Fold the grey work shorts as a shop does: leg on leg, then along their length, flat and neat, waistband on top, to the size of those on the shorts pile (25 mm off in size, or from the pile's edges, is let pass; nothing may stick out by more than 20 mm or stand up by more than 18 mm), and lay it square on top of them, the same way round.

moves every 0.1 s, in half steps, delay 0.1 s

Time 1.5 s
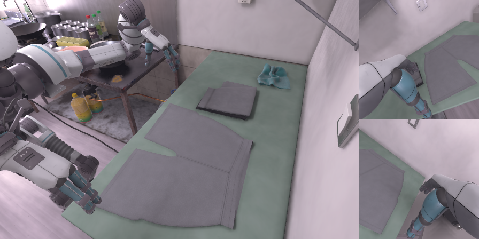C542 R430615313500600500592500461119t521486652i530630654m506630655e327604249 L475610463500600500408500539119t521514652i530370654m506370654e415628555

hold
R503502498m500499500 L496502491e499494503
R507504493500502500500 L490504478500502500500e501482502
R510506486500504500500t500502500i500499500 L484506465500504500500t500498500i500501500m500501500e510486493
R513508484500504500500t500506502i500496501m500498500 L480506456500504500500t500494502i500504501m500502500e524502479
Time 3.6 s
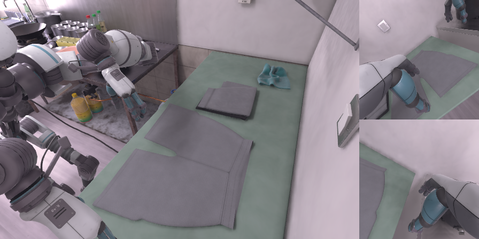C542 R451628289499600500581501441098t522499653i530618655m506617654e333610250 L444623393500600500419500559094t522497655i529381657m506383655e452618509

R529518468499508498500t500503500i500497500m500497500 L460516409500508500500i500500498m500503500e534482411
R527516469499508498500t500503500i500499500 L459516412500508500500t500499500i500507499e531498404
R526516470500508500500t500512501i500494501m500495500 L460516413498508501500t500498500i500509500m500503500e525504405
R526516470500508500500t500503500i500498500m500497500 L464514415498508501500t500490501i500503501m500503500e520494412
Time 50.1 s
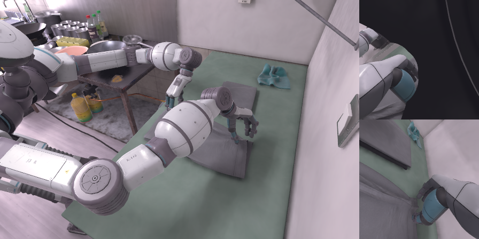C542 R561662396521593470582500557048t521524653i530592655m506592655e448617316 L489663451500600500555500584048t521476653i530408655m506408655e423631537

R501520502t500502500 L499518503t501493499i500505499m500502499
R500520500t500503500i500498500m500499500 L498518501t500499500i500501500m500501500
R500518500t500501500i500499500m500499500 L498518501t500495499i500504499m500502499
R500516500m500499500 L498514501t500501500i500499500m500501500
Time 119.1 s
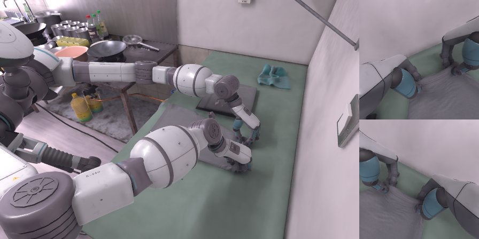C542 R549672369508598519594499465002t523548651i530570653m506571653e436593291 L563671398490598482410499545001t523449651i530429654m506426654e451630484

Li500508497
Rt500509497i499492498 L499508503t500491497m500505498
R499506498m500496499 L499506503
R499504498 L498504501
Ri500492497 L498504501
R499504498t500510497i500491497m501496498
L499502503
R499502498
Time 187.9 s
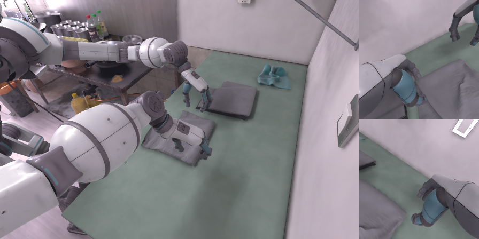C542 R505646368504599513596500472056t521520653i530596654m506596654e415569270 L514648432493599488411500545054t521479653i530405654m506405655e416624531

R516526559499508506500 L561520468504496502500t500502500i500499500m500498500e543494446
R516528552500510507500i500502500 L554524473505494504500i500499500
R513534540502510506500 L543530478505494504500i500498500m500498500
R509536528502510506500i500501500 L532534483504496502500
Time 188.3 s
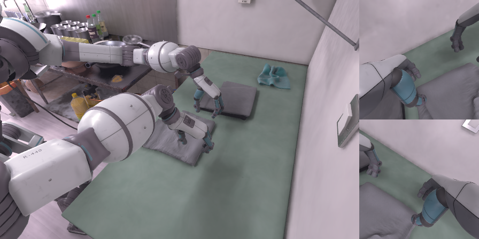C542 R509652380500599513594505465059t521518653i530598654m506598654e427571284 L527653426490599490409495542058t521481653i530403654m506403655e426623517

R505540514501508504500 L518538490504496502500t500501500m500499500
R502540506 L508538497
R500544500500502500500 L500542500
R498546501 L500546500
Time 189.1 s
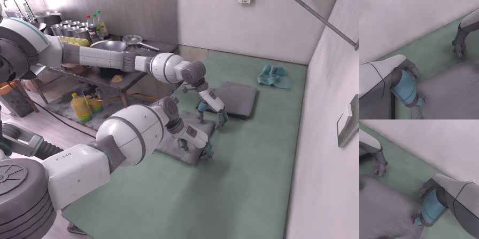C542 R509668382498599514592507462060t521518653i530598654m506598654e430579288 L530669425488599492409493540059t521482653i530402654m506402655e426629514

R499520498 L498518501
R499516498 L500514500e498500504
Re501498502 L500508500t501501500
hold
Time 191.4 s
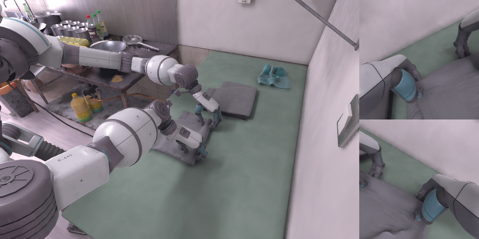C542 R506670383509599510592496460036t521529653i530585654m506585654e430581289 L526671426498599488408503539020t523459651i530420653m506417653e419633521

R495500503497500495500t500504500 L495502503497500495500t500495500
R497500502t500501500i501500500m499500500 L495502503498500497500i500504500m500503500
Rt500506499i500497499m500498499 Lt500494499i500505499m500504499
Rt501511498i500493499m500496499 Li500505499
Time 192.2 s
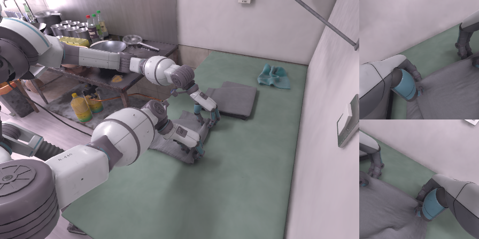C542 R505670384512599508591492460014t522543651i529576653m506579653e431581289 L525670426502599486408508539013t522456651i530424654m506420654e417634522

Rt499498501i500501501 Lt499503501
Rt499496501m500500501 Lm500502500
Lt499503501
R500502500t500497501
Rt500498501i500501501
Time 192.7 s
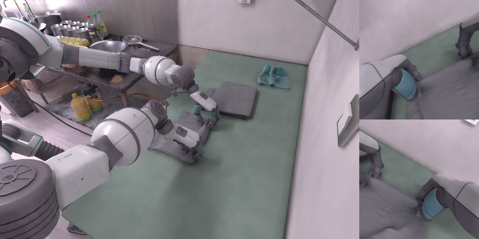C542 R505670384512599508591492460016t522540652i530576654m506577654e431581289 L525670426502599486408508539016t522458652i530422654m506420655e417634522

Rt500498501
Lt499503501
hold
Rm500499500
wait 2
Rt500499500 Li499500500
R500500500m500501500
R502498499t500500501 L501502502
Rt499498501
R504498499t500502500i500498500m500498500 L503500501t499501500i501503500m500504500
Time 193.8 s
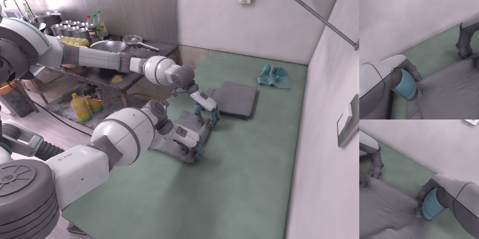C542 R505670384512599508591492460018t522539653i530577655m506578654e431581289 L526670426502599486408508539017t522459653i529422654m506421654e417634522

Rt500505499i500496499 Lt500497499m500502499
R503498501t501512497i500491498m500496499 Lt501489497i500507498m500504498
R502500499t502518494i500487496m500494498 Lt501482495i500511497m500505498
Rt501516495m500494498 L502500499t501484495i499510496
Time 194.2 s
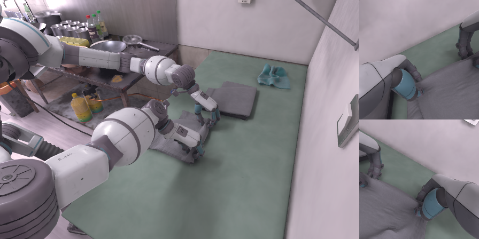C542 R506670384512599508591492460012t522542653i530574654m506576654e431581289 L526670426502599486408507539013t522457652i530425654m506423654e417634522

R503502498 Li500508497
Rt501512496 Lt501489496i500509497m500505498
Ri499491497m500497499
R500500500t501513496m500496499
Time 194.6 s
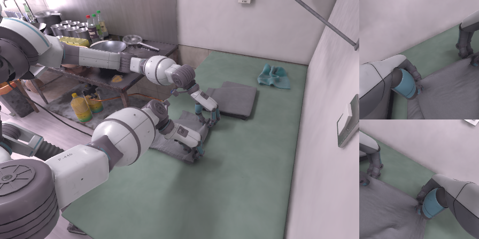C542 R506670383512599508591492460005t522547651i530571653m506572653e431581289 L526670426502599486408507539004t523451651i530427653m506425653e417634522

R500498500 Lt500489496m500504499
Ri500490497
L501500502
Rt501513496m500496499 Lt500488496
Rt501514495i500489496 Li499509497
hold
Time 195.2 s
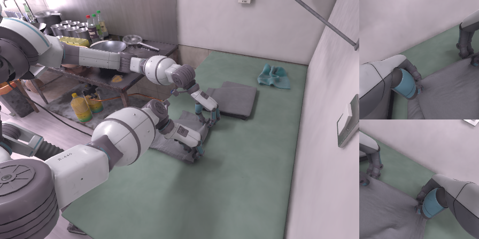C542 R506669383512599508591492460004t522547652i530571654m506571654e431580289 L526670426502599486408507539004t523451651i530427654m506426653e418634522

Rm500496498 Lm500504499
hold
hold
Lm500505498
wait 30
R500492500 L500494500
R500484500 L500486500501500502500
R500476500501500502500 L500476500
R498472501501500504500 L500472500502500503500
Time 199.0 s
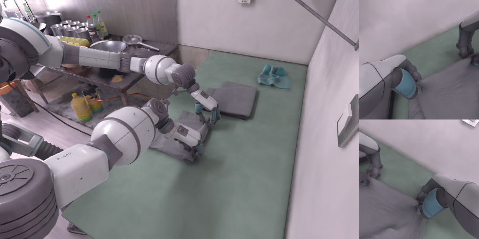C542 R506668383512599508591492460003t522547652i530571654m505571653e430580289 L526669426502599486408507539003t523451651i530427654m506427653e418633522

R498466501501500504500 L498466501t501488496
R496462501502500503500e497474499 L497464502502500503500
R496460501502500503500 L495460503502500503500i500510497
R494458502 L494456502
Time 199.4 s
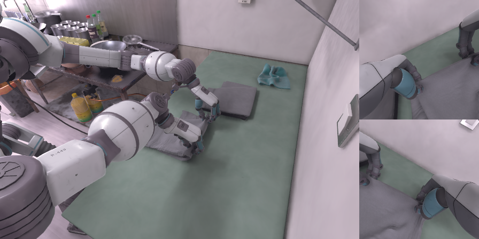C542 R506662384509599509592495460003t522547652i530571654m505571653e430576288 L526662427500599487408505539003t523451651i530427654m506427653e419630522

R492460503 L492460503499500503500
R492458503501500502500 L492460503499500503500t501487496
R491460504501500504500 L493460505502500503500
R491462504 L491462504e510476508
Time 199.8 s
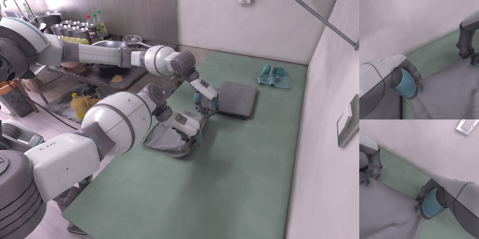C542 R504652384508599510592497460003t522547652i530571654m505571653e428570286 L524653427498599487408503539003t523451651i530428654m506427653e421626523

R491464504501500502500 L491464504501500502500i500511496m500505498
R491470504501500502500e497482499 L491470504
R492474506e497478499 L492474503499500503500
R493480505 L494482502m501504499
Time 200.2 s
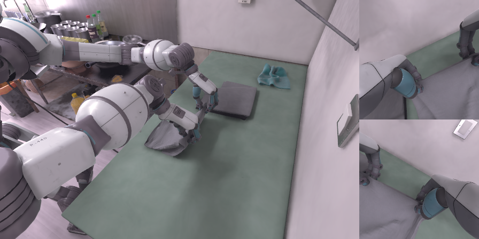C542 R502646385507599511592498460003t522547652i530571654m505571653e428568286 L522647428497599488408502539002t523450652i530428654m505428653e422623524

L497490502
hold
Lt500487495
hold
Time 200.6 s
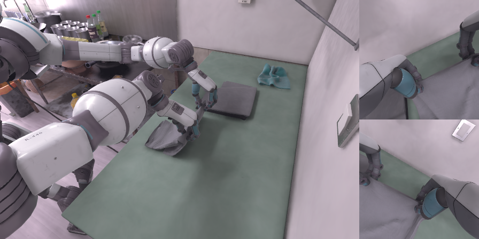C542 R501644386506599511592499460003t522547652i530571654m505571653e428566286 L521644428496599488408501539002t523450652i531428654m506428654e422622524

L500498500
hold
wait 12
R497492499 L498494501
R494486502 L494486502501500497500
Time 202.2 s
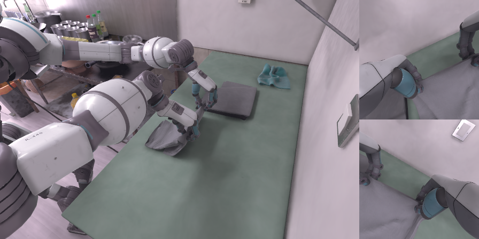C542 R501643386506599511592499460003t522547652i530571654m505571653e428566286 L521644428496599488408501539002t523450652i531428654m506428654e422622524

R491478504499500498500 L491478504
R489476505498500497500 L489476505498500497500
R487472506498500497500 L490474507498500497500
R487472506498500497500 L487474506498500497500
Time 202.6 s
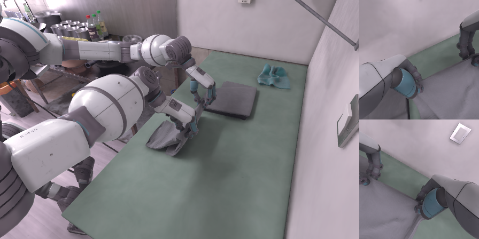C542 R499639386508599510592497460003t522547652i530571654m505571653e427563286 L519639429498599488408503538002t523450652i531428654m506428654e421621527

R486470505499500496500 L485470506498500497500
R485468506499500496500 L483466507498500497500
R481464508498500497500 L483462507499500496500
R481462508498500497500 L481462508499500496500
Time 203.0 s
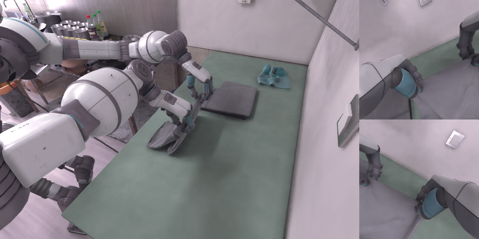C542 R497633387511599509591494460003t522547652i530571654m505571653e427561286 L517634430501599486408506538002t523450652i531428654m506428654e420619529

R480462509497500495500 L480462509497500495500
R480460509497500495500 L480462509497500495500
R478458510497500495500 L478460510497500495500e489482522
R476458511498500494500e496472505 L476460511498500494500m500505498
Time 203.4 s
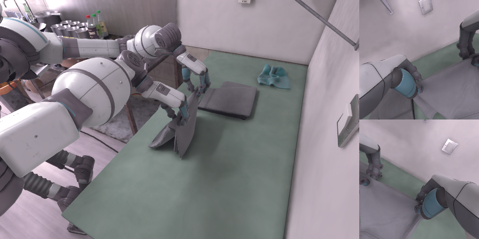C542 R493625389514599507591490460003t522547652i530571654m505571653e426557286 L513626432505599485408510538002t523450652i531428654m506428654e418618532

R475458510498500494500e496468508 L476458511498500494500
R473458511497500495500 L475460510497502495500
R475460510497500495500 L476460511497502495500
R478462510497500495500 L478462510497500495500i499511496
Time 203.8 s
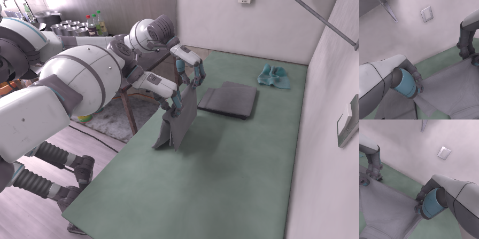C542 R487616391519598505591485460003t522547652i530571654m505571653e425550288 L507617434509598483409515538002t523450652i531428654m506428654e414614538

R481462508497500495500 L482460510498500494500
R484462508497500495500 L485462506498500494500
R486462507498500494500 L487462506497500495500
R488464508498500494500 L488462508498500497500
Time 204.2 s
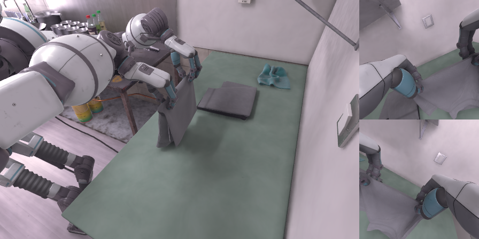C542 R484609393522597503590481461003t522547652i530571654m505571653e425547289 L505610435513597481410519538002t523450652i530428654m506428654e413612540

R491466508 L491466508498500497500
R493468507498500497500 L493468507499500496500
R495470506498500497500 L493472507498500497500
R495474506498500497500 L495474506498500497500
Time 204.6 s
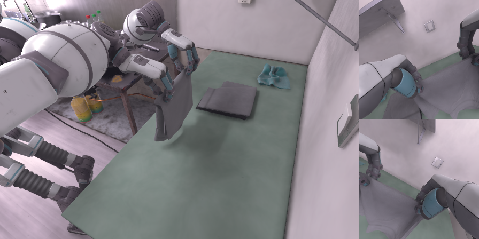C542 R483603394526597502589477461003t522547652i530571654m505571653e424543290 L503603437516597480410522538002t523450652i530428654m506428654e412610541

R496478505498500497500 L496478505498500497500
R496482505 L498482504
R499488503 L499488503
R500494500
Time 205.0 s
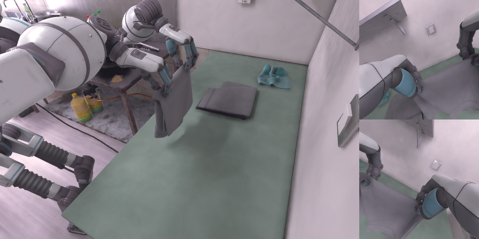C542 R482598395527596501589475461003t522547652i530571654m505571653e424540292 L502599438517596479410524537002t523450652i530428654m506428654e412609542

hold
hold
hold
hold
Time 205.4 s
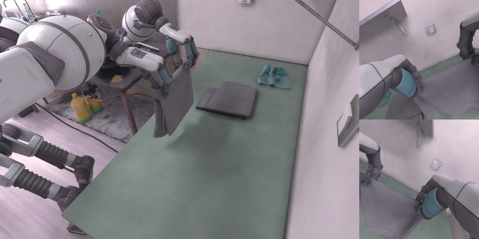C542 R482598395527596501589475461003t522547652i530571654m505571653e424540291 L502599438517596479410524537002t523450652i530428654m506428654e412608542

hold
hold
hold
hold
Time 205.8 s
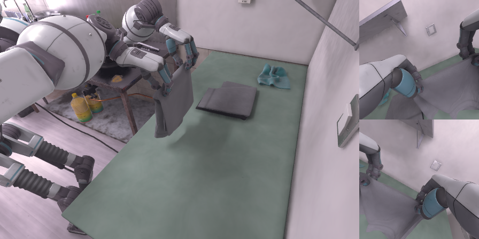C542 R482598395527596501589475461003t522547652i530571654m505571653e424540291 L502599438517596479410524537002t523450652i530428654m506428654e412608542

hold
hold
hold
hold
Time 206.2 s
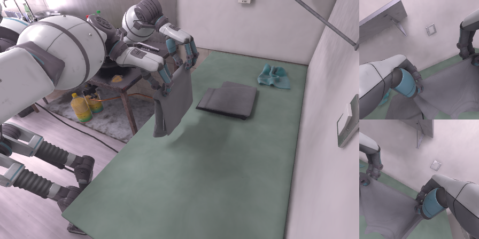C542 R482598395527596501589475461003t522547652i530571654m505571653e424540291 L502599438517596479410524537002t523450652i530428654m506428654e412608542

hold
hold
hold
hold
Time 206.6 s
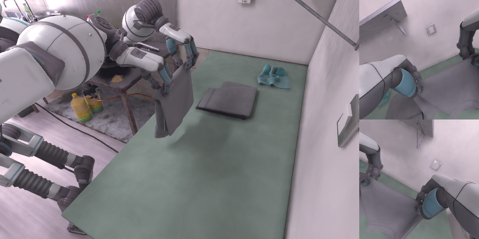C542 R482598395527596501589475461003t522547652i530571654m505571653e424540291 L502599438517596479410524537002t523450652i530428654m506428654e412608542

hold
hold
hold
hold
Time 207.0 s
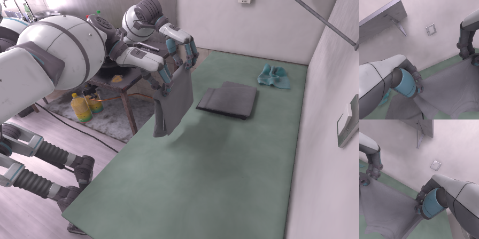C542 R482598395527596501589475461003t522547652i530571654m505571653e424540291 L502599438517596479410524537002t523450652i530428654m506428654e412608542

hold
hold
hold
hold
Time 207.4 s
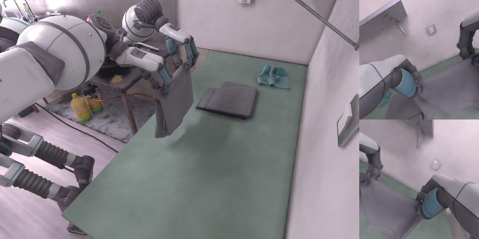C542 R482598395527596501589475461003t522547652i530571654m505571653e424540291 L502599438517596479410524537002t523450652i530428654m506428654e412608542

hold
hold
hold
hold
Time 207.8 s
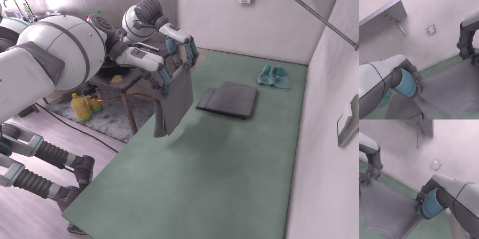C542 R482598395527596501589475461003t522547652i530571654m505571653e424540291 L502599438517596479410524537002t523450652i530428654m506428654e412608542

Le496490508
Le492470517
Le488452525
Le488446525
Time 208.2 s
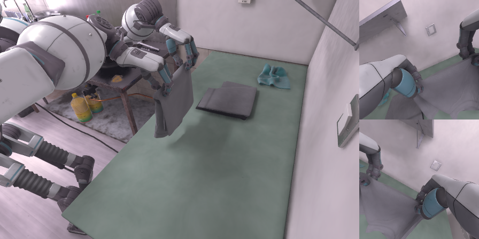C542 R482598395527596501589475461003t522547652i530571654m505571653e424540291 L502599438518596479410524537002t523450652i530428654m506428654e411606544

Le489446522
Le487450521
Le486446522
Le486446519
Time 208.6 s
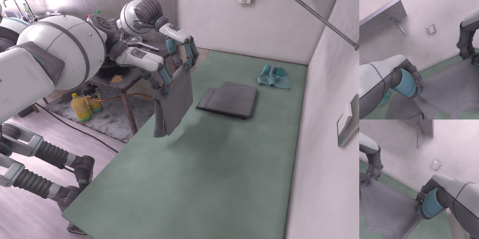C542 R482598395527596501589475461003t522547652i530571654m505571653e424540291 L502599438517596479410524537002t523450652i530428654m506428654e409595548

Le489450515
Le489450512
Le490450510
L499498498e490454510
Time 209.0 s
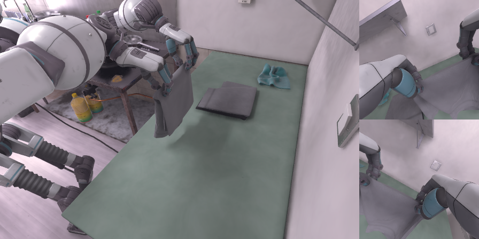C542 R482598395527596501589475461003t522547652i530571654m505571653e424540291 L502599438518596479410524537002t523450652i530428654m506428654e406582552

Le490450507
L498502501e488454508
Re499498498 Le489452505
Le492456503
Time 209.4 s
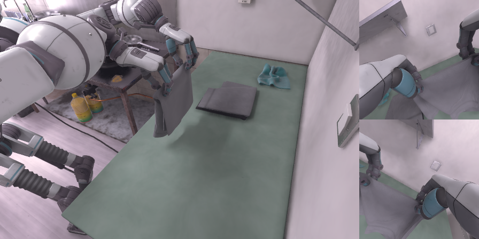C542 R482598395527596501589475461003t522547652i530571654m505571653e424540291 L502599438518596479410525537002t523450652i530428654m506428654e404574553

Re499498498 Le491452501
Le489454502
Le490452500
Le492452496
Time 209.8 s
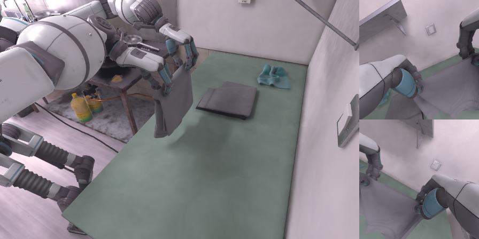C542 R482598395527596501589475461003t522547652i530571654m505571653e424540291 L502599438518596479410525537002t523450652i530428654m506428654e403565553

hold
Le496484501
hold
hold
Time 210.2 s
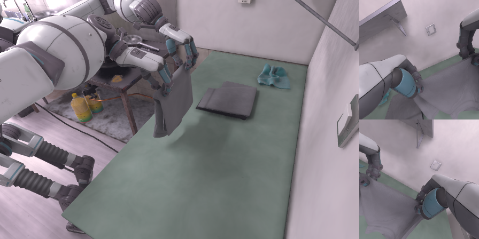C542 R482598395527596501589475461003t522547652i530571654m505571653e424540291 L502599438518596479410525537002t523450652i530428654m506428654e401559553

hold
hold
hold
B501501500
B509504500
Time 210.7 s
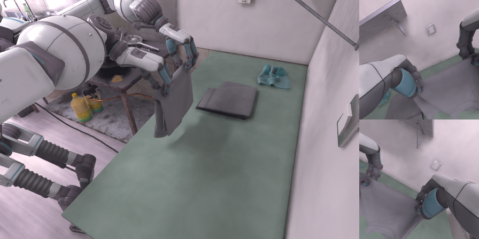C542 R482598395527596501589475461003t522547652i530571654m505571653e424540291 L502599438518596479410525537002t523450652i530428654m506428654e401558553

B521510500
R505502504500500500500 B535517500
B546523499
R512508507 B554527499
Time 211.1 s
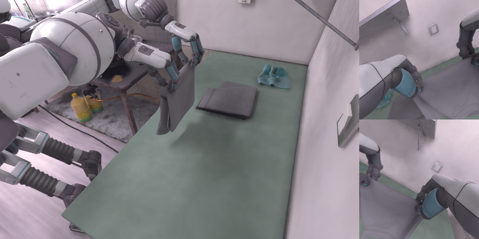C542 R494598401528596502589475461003t522547652i530571654m505571653e436540297 L514598443518596479411525537002t523450652i530428654m506428654e414558559

B557528499
B556528499
B552526499
B545523499
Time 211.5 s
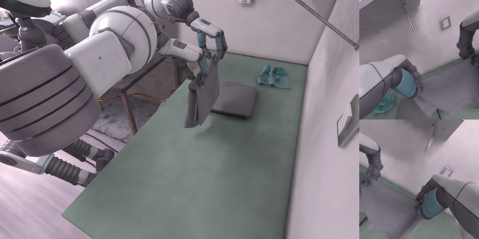C542 R515599410527596501589475461003t522547652i530571654m505571653e454540305 L536599453517596479411524537002t523450652i530428654m506428654e432558567

B535517500
B523511500
hold
hold
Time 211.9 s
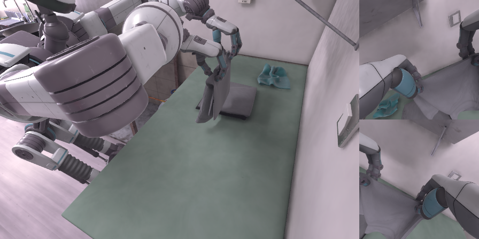C542 R530599417527596501589476461003t522547652i530571654m505571653e470540313 L550600459517596479410524537002t523450652i530428654m506428654e448558574

hold
L493494497501500497500
hold
hold
